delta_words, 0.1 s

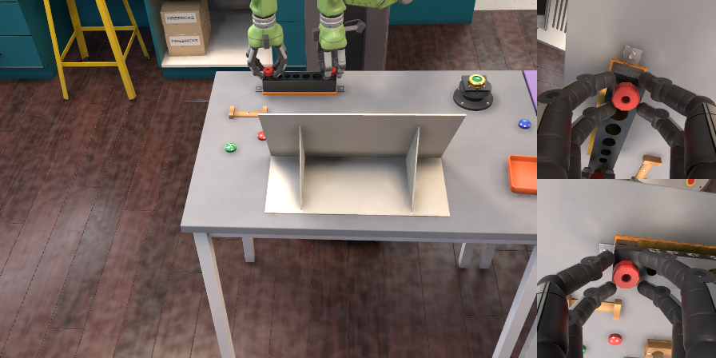R -65 1032 1440, 0 100 1, 100 0 6, 22, tips 19 -19 146, 18 19 147, -18 19 147, -18 -19 147. L 107 1034 1425, 0 100 0, 17 0 -98, 22, tips 18 19 147, 18 -19 146, -18 -19 147, -18 19 147. Base. Camera 1961, -4 71 70, 100 6 0

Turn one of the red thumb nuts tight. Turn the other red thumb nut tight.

R right 0 ccw 27 close 1t500499500i500500500m500500500r500500500 L right 0 ccw 27t500499500i500500500m500500500r500500500 B500500500
